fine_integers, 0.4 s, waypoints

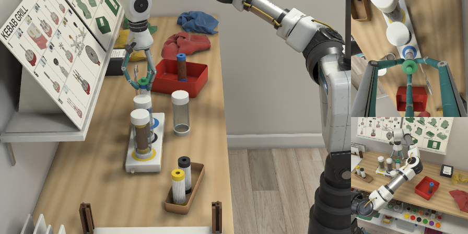R 635 -174 188, 0 0 -100, 67 -74 0, 31, tips 0 -22 198, 19 11 199, -19 11 199. Base. Camera 401 1331 1042, 8 -84 -54, -100 -6 -5
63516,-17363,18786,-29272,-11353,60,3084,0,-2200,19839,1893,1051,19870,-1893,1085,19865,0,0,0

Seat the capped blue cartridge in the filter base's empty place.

63498,-17291,18581,-29292,-11376,-16,1635,0,-1326,19623,776,286,19470,-751,438,19480,2,-4,0
